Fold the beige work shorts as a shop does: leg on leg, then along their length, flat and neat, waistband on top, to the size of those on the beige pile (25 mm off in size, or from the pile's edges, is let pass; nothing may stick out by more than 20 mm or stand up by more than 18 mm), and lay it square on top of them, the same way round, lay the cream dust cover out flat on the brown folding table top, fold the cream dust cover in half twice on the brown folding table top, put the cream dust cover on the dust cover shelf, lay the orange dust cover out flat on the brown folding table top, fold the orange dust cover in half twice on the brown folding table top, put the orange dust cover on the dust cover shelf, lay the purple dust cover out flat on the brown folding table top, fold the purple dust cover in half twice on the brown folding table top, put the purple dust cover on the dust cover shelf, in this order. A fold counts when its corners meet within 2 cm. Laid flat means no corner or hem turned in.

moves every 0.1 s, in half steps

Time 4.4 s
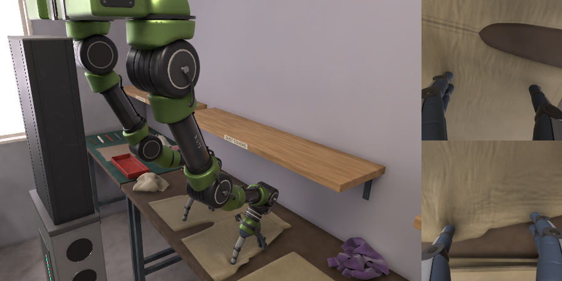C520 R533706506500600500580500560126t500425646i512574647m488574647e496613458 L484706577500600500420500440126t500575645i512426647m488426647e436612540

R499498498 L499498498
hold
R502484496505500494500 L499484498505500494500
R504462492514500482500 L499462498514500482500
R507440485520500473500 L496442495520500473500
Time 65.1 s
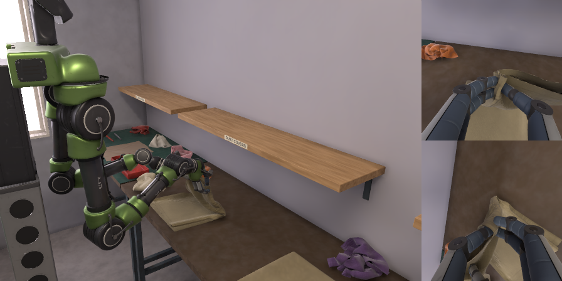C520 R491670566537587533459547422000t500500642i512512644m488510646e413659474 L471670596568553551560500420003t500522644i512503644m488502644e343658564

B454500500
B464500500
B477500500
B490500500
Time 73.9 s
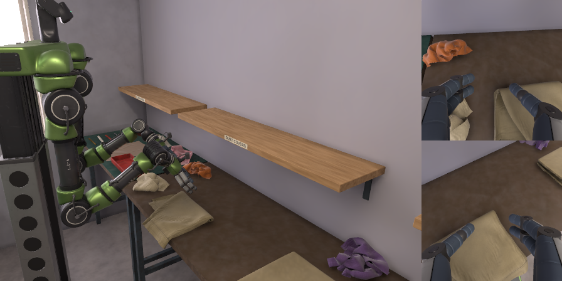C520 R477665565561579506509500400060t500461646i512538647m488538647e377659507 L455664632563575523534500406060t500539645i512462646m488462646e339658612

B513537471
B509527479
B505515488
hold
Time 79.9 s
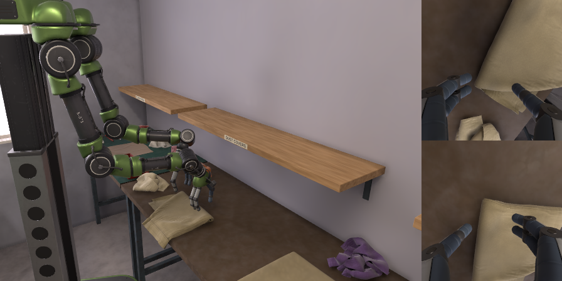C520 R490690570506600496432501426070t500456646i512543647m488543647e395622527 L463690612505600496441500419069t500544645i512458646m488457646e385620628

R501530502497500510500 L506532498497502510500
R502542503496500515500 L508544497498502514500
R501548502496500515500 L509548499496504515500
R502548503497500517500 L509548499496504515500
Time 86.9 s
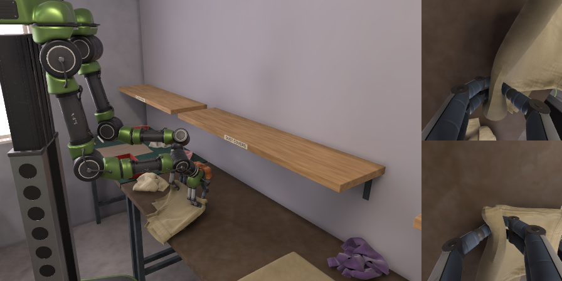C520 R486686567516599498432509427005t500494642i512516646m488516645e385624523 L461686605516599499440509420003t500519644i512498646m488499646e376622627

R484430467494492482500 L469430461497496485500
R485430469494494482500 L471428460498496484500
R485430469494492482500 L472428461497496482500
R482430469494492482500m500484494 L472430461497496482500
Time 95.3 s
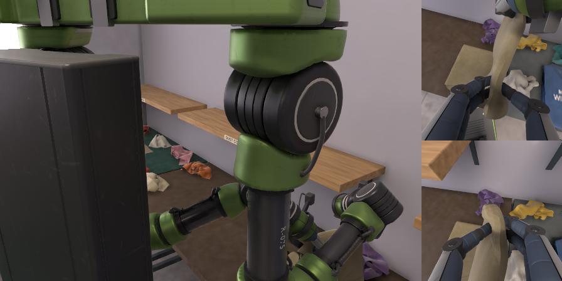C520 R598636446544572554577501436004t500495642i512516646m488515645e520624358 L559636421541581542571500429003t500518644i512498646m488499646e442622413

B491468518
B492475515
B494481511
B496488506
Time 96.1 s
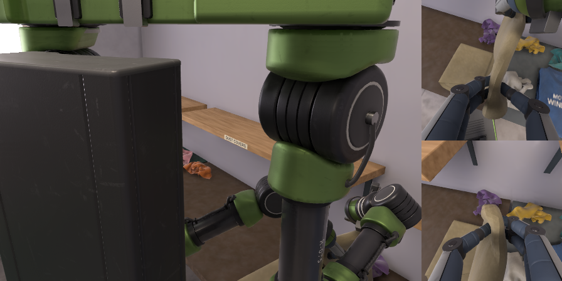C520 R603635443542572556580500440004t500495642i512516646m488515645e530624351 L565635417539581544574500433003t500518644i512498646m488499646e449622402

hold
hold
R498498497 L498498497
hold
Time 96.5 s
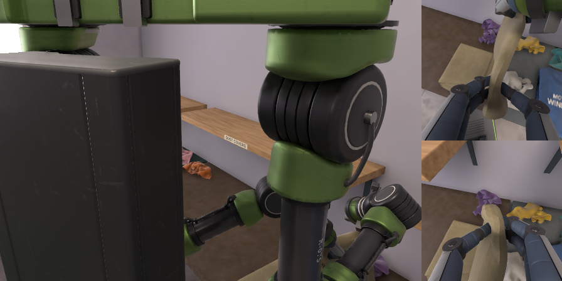C520 R603636443542572556580500440004t500495642i512516646m488515645e530624351 L565635416539581544574500433003t500518644i512498646m488499646e450622402

hold
hold
hold
hold
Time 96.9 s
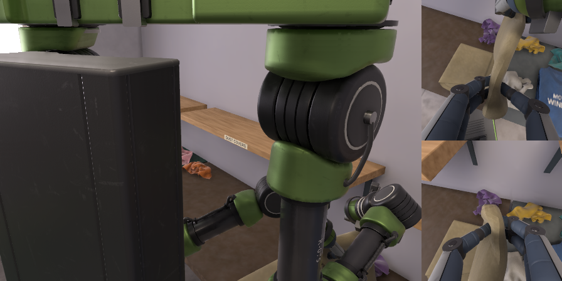C520 R603635443542572556580500440004t500495642i512516646m488515645e530624351 L565635416539581544574500433003t500518644i512498646m488499646e450622402

hold
hold
hold
hold
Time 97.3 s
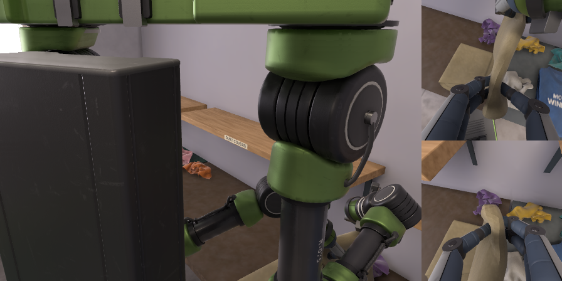C520 R603636443542572556580500440004t500495642i512516646m488515645e530624351 L565636416539581544574500433003t500518644i512498646m488499646e450622402

hold
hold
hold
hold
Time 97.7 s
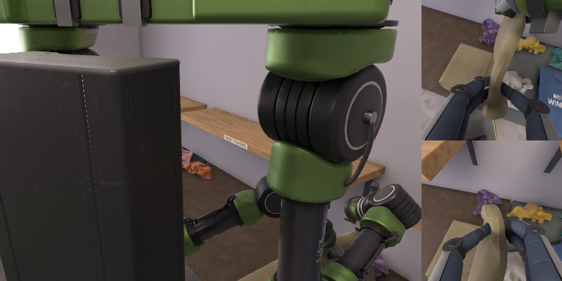C520 R603636443542572556580500440004t500495642i512516646m488515645e530624351 L565636416539581544574500433003t500518644i512498646m488499646e450622402

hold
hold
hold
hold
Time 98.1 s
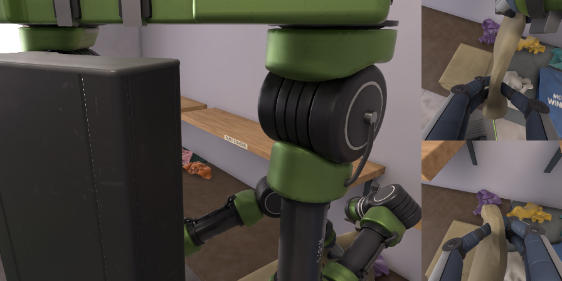C520 R603636443542572556580500440004t500495642i512516646m488515645e530624351 L565636416539581544574500433003t500518644i512498646m488499646e450622402

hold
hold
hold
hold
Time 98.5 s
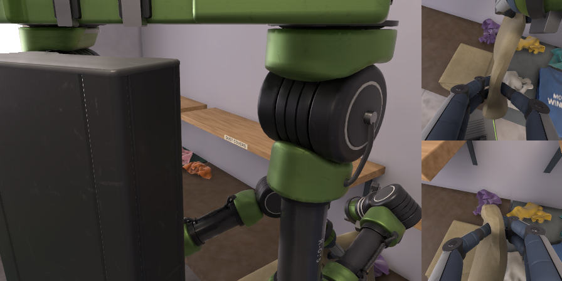C520 R603635443542572556580500440004t500495642i512516646m488515645e530624351 L565636416539581544574500433003t500518644i512498646m488499646e450622402

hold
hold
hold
R499508498497502502500 L497508500490498507500
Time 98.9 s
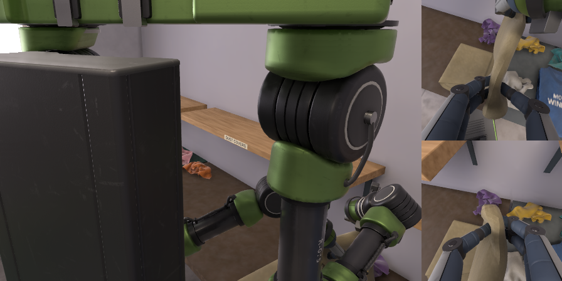C520 R603635443542572556580500440004t500495642i512516646m488515645e530624351 L565636416539581544574500433003t500518644i512498646m488499646e450622402

R499520498494504505500 L500518500483496515500
R499530498492506506500 L500526500475494520500
R499534498490506507500 L500528500472494523500
R499532498490506507500 L498530501470494524500
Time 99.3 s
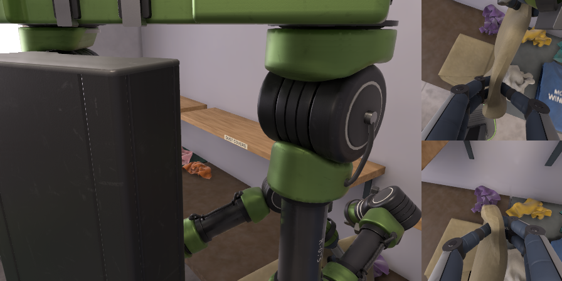C520 R603640443541575552578500438004t500495642i512516646m488515645e530624351 L565639416530589535576500435002t500518644i512498646m488499646e454621403

R499532498490506507500 L498532501470494524500
R498532497490506507500 L498532501470494524500
R496534501490506507500 L498532504472494523500
R490538507490504503500 L493536510476496515500
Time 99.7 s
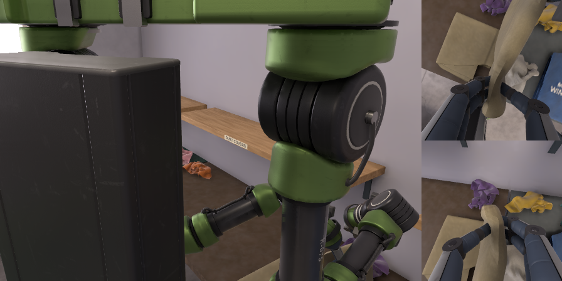C520 R604645442539579546576500435004t500495642i512516646m488515645e531624352 L565645416517596521578500437002t500518644i512498646m488499646e460620405

R486544518489502495500 L487542519481498504500
R479546525489500491500 L479546525485498493500
R475548530489500488500 L475548530487500489500
R472548530489500488500 L473548532489500488500
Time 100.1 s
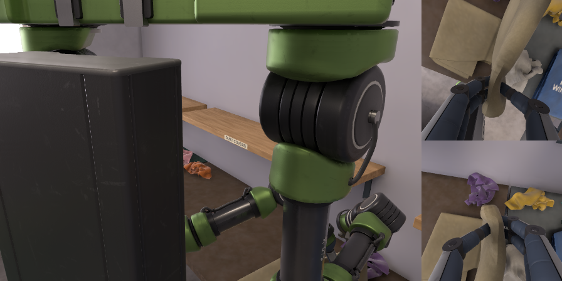C520 R602653446542581541575494434004t500495642i512516646m488516645e531624352 L563652420517598512578494438002t500518644i512498646m488499646e458620407

R475548530489500488500 L473548532489500488500
R475544533487500492500 L473546534489500488500
R473540537485502496500 L471544538489500491500
R471538541484502499500 L469542542488500494500
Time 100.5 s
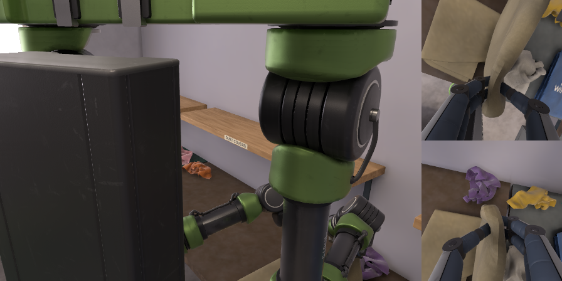C520 R598660451546582535575486435004t500495642i512516646m488516645e532624353 L559660425522597506578486439002t500518644i512498646m488499646e451622408

R470540544483502500500m500484494 L467542543489500495500
R468538545483502500500 L467540543489500495500
R468538545481502501500 L467540543489500495500
R468538545481502501500 L468540545488500494500
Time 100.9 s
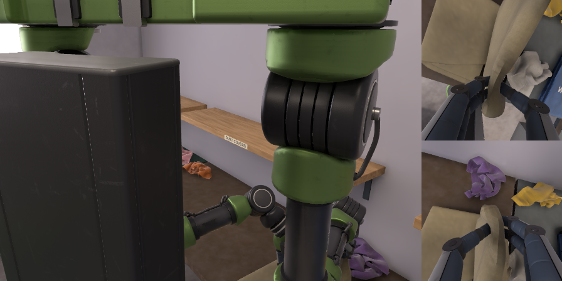C520 R593667458546585526574480435004t500495642i512516646m488516646e535624359 L555666432525597500577481440002t500518644i512498646m488499646e448622408

R470538544482502503500 L470540544486500495500
R470538544482502503500 L470538544486500498500
R470536544482504503500 L472536543484502499500
R470536544481504501500 L470536544484502499500
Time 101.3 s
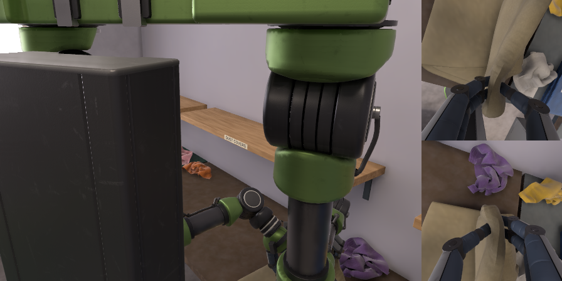C520 R589673465545588517573474437004t500495642i512516646m488516646e538622367 L550673439526596493577475441002t500518644i512498646m488499646e447622410

R470536544481506501500 L470536544483504500500
R470536544480506502500 L470538544483504500500
R470536544480506502500 L470538544483504500500
R468536545481504504500 L470538544483502500500
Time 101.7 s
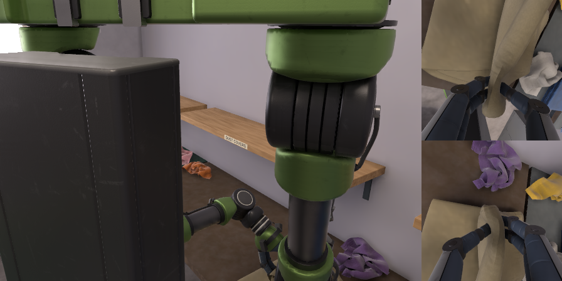C520 R585680472545589506571468437004t500495642i512516646m488516646e540620377 L546679446526595483575469442002t500518644i512498646m488499646e449622414

R468536545482504503500 L470538544483502500500
R470536544484504502500 L470540544484502499500
R470536544484506499500 L470540544484502499500
R468536545486504498500 L468540545486504498500
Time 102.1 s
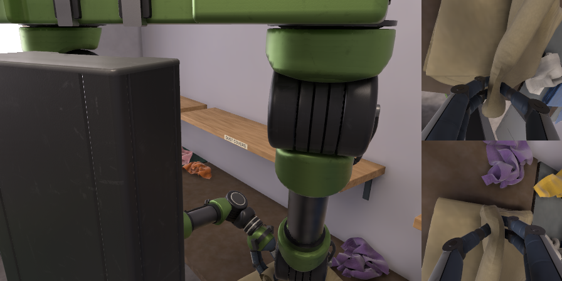C520 R580686479544590496570463439004t500495642i512516646m488516646e542615389 L542685453526593474575464444002t500518644i512499646m488499646e452620420

R468536545488504497500 L470538544486502498500
R467536546489504498500 L470538544486504498500
R469534542489504498500 L471536541487502499500
R478522531 L478524531492502499500
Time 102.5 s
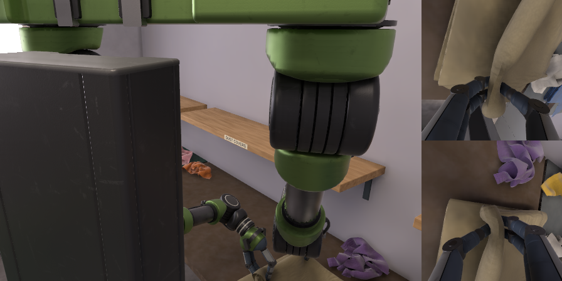C520 R576692486545588488568457440004t500495642i512516646m488516646e543608402 L537692460527590467573458446002t500518644i512499646m488499646e455617427

R486512515
R494502505
hold
hold
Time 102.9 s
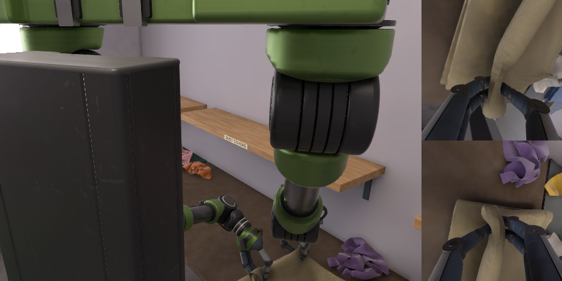C520 R574694488545588486567456440004t500495642i512516646m488516646e543605406 L536693462527590465573457446002t500518644i512499646m488499646e456616430

hold
hold
hold
hold
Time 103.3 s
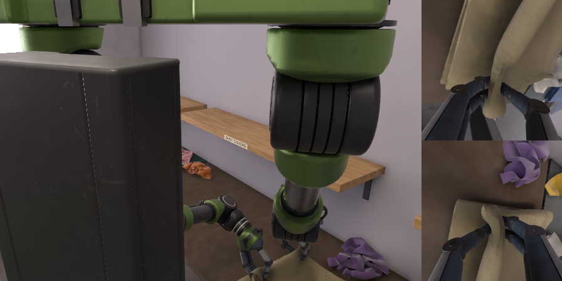C520 R574694488545588486567456440004t500495642i512516646m488516646e543605406 L536693462527590465573457446002t500518644i512499646m488499646e456616430

L496498498
hold
hold
hold
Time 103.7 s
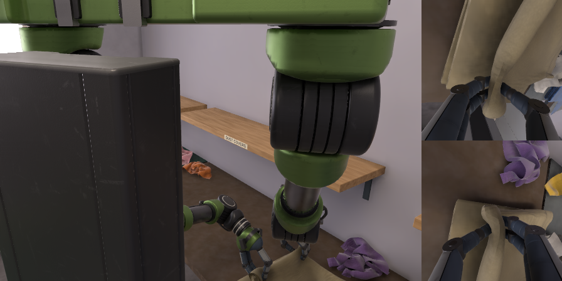C520 R574694488545588486567456440004t500495642i512516646m488516646e543605406 L535693462527590465573457446002t500518644i512499646m488499646e456616430

hold
R497498500499500498500 L498500501499500498500
R495504506495502496500 L495504506495500496500
R491508511490502493500 L489508513490500493500
R489508515487502492500 L487512519486500491500
